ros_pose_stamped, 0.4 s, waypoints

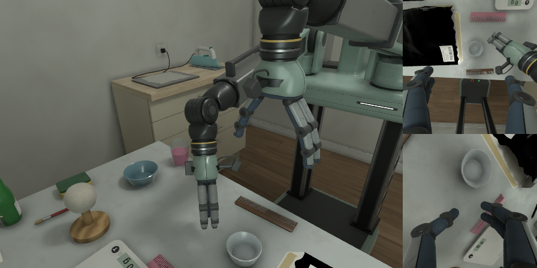R 736 -2 82, 25 29 -93, 59 71 38, 39, tips 0 -29 146, 12 28 147, -12 28 147. L 675 110 293, 0 0 -100, 0 -100 0, 126, tips 0 75 145, 12 -74 147, -12 -74 147. Camera 1027 316 509, -60 -67 -44, -73 68 -5
right_pose: {position: {x: 0.7360, y: -0.0015, z: 0.0821}, orientation: {x: 0.335, y: 0.922, z: 0.180, w: 0.068}}
right_gripper: {position: 0.0393}
right_thumb: {thumb_x: 0.0000, thumb_y: -0.0288, thumb_z: 0.1455}
right_index: {index_x: 0.0115, index_y: 0.0276, index_z: 0.1467}
right_middle: {middle_x: -0.0115, middle_y: 0.0276, middle_z: 0.1467}
left_pose: {position: {x: 0.6753, y: 0.1100, z: 0.2928}, orientation: {x: -1.000, y: 0.000, z: 0.000, w: 0.000}}
left_gripper: {position: 0.1261}
left_thumb: {thumb_x: 0.0000, thumb_y: 0.0752, thumb_z: 0.1454}
left_index: {index_x: 0.0115, index_y: -0.0741, index_z: 0.1465}
left_middle: {middle_x: -0.0115, middle_y: -0.0741, middle_z: 0.1465}

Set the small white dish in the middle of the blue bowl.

right_pose: {position: {x: 0.6942, y: 0.0265, z: 0.0817}, orientation: {x: 0.334, y: 0.923, z: 0.180, w: 0.066}}
right_gripper: {position: 0.0397}
right_thumb: {thumb_x: 0.0000, thumb_y: -0.0292, thumb_z: 0.1459}
right_index: {index_x: 0.0115, index_y: 0.0278, index_z: 0.1467}
right_middle: {middle_x: -0.0115, middle_y: 0.0278, middle_z: 0.1467}
left_pose: {position: {x: 0.6778, y: 0.1526, z: 0.2927}, orientation: {x: -1.000, y: 0.000, z: 0.000, w: 0.000}}
